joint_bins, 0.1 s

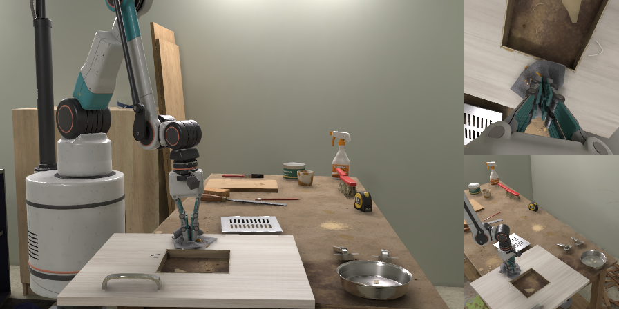R joints 79 34 164 2 87 -135, 132 -442 51, 5 -4 -100, -83 56 -7, 7. Torso joints 54. Camera -566 -1511 414, 61 78 -13, 79 -61 0

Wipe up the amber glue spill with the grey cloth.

128 128 128 128 128 128 15 128
